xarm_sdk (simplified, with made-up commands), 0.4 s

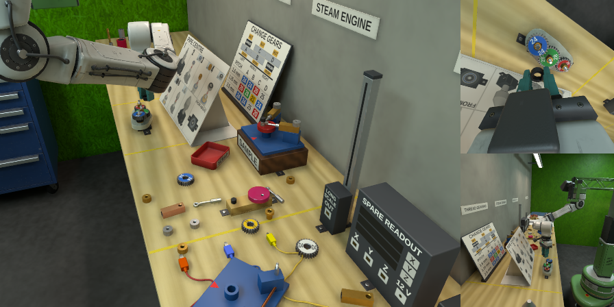R 626 514 119, -1 -1 -100, -62 79 0, 26. Base. Camera 477 -788 683, 29 79 -54, 94 -34 0
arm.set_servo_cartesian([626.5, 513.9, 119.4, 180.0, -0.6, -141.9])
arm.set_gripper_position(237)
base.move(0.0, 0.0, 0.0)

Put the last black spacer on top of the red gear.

arm.set_servo_cartesian([605.1, 582.2, 99.7, 179.9, 0.1, -147.5])
arm.set_gripper_position(150)
